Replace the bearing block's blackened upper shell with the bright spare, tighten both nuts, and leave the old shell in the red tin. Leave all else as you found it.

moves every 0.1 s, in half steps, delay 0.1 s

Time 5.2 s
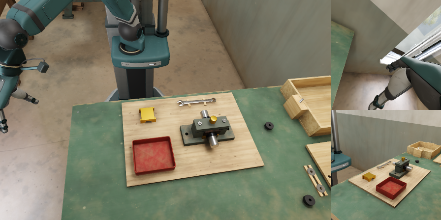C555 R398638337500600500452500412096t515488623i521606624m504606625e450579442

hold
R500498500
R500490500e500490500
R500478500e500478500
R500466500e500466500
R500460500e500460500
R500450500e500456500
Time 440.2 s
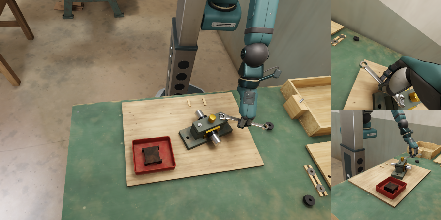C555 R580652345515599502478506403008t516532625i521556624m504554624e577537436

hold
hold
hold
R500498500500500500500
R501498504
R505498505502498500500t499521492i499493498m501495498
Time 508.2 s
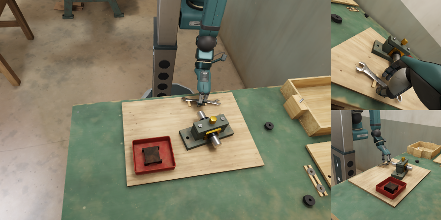C555 R551673385502600499493499400032t516523625i521570625m504570625e549536437

hold
R500500502
hold
Rt499506500i500495500m500496501
hold
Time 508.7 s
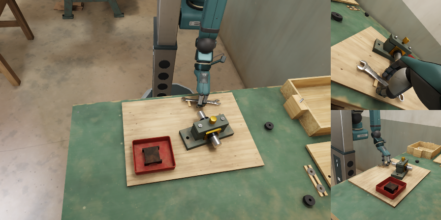C555 R551674385502600499493499400032t516523625i521570625m504570625e549537436

Rt500506500i500494500m500495500
Rt500506500i500494500m500494500
Rt500505500i500494500m500494500
Rt500506500i500494500m500495500
Rt500506500i500494500m500494500
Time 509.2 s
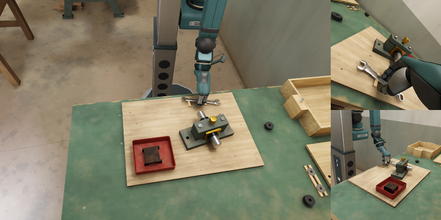C555 R551674385502600499493499400016t515531625i521562626m504562626e549537436

Rt500506500i500494500m500494500
Rt500501499i500499499m500497499
Rt500509497i500494498
Rt501516494i499490496m500496497
Rt502523492i499486495m500494497
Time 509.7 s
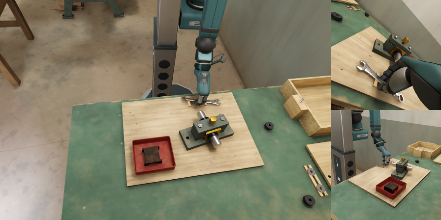C555 R551674385502600499493499400010t515533625i521558626m504558626e549537436

hold
hold
R500494498
R500488498
R500482500
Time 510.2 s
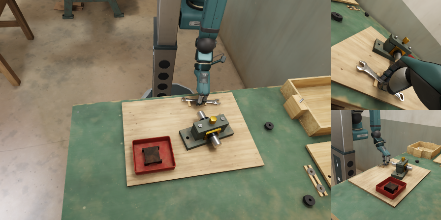C555 R551674385502600499493499400008t515535625i521558626m504559625e549537436

R500474502
R500456500
R500440500502504498500
R498442500508514491500
R496456499513526482500
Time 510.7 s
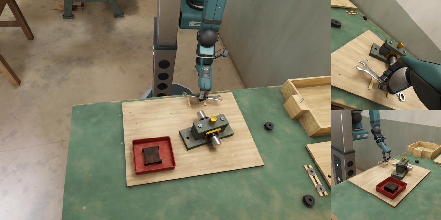C555 R551665385502600500492500400008t515535625i521558626m504559625e550530444

R494472497516534478500
R495484495516540476500
R494490497518542477500
R492492499518542479500
R492492499518542479500
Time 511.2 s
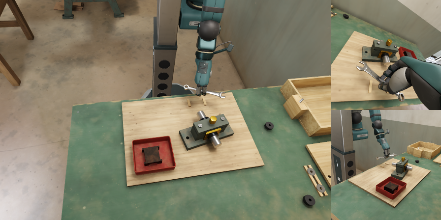C555 R550658385523597509464517408008t515535625i521558626m504559625e549526451

R492492499517542480500
R494492499517542482500
R494492501517544482500
R494490501517544484500
R494490501518544487500
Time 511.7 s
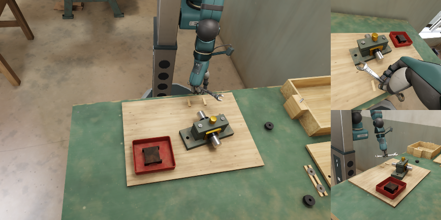C555 R550656385543590511438538432008t515535625i521558626m504559625e548526451

R494492499518544487500
R496492501518544489500
R496492501518542491500
R496492501518542491500
R496492501519544493500
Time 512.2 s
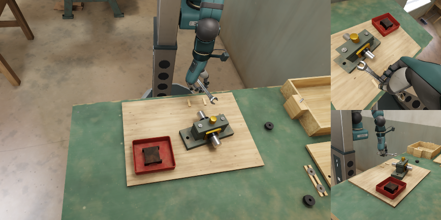C555 R549653385556583505423554467008t515535625i521558626m504559625e547526451

R498492502519544495500
R498496502519544495500
R498498500519544497500
R498502502520542499500
R500506502520542501500
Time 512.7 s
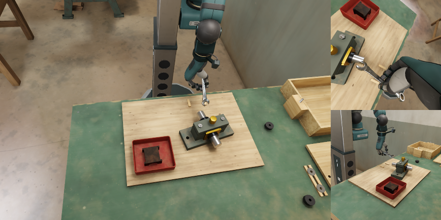C555 R549652385560580495421560509008t515535625i521558626m504559625e547528448

R500508502520542501500t503520492i499485494
R500508500520540503500
R500508500519540505500
R500506500519540507500
R502506500519540509500
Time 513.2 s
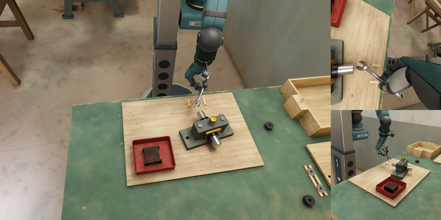C555 R548654385555583487430553548008t515535624i522558626m504559625e547531443

R502508500521540509500
R500508500520540511500
R500508500520538513500
R500506498520536513500
R502506498522536516500
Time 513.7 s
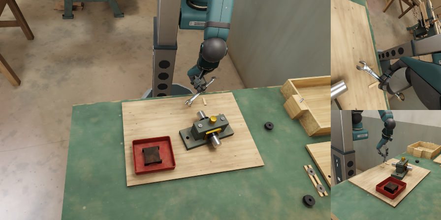C555 R548656385541590485449536578008t515535624i522558626m504559625e548536437

R502508498521536518500
R502508498519536519500
R500506500519534521500
R500510500519534521500m501493497
R502524498517528519500
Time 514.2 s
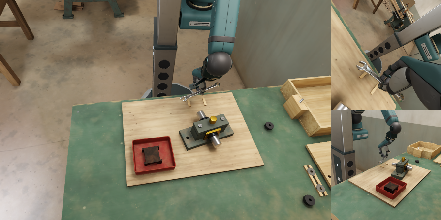C555 R548658384522597492474514595008t515535624i522558626m504559625e550544429

R502538498514522516500
R500546498
R498546500502504502500
R498530502500500500500
hold
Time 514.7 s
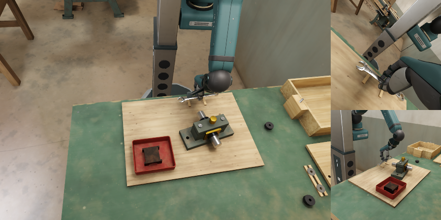C555 R547667384510599499489502599008t515535624i522558626m505559625e550554422

hold
hold
R502508498
R502518498
R502524498
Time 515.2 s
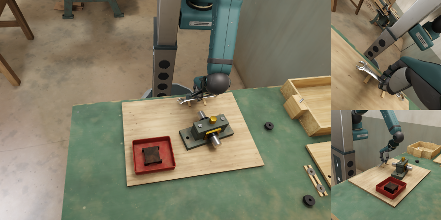C555 R547669384510599499488502599008t515535624i522558626m505559625e550555421

R502520498
R502512500
R500504500
hold
hold
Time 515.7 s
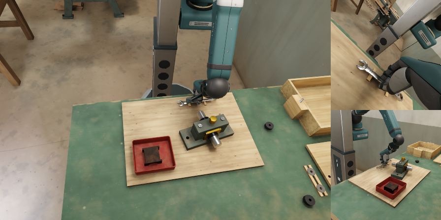C555 R548674384510599499488502599008t515535624i522558626m505559626e551557419

Rt501510497i499492497m500496498
Rt499500500i500499500m500499500
Rt500498500i500502500m500502500
Rt500497500i500505500m500505500
Rt500491499i500511499m500510499
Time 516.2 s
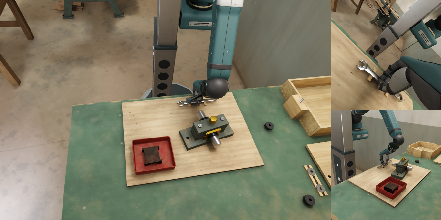C555 R548674384510599499488502599012t515533625i522559626m505560626e551557419

Rt500489499i500512499m500510499
Rt500492500i500508500m500507500
Rt500497500
Ri499500500
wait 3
R500474500
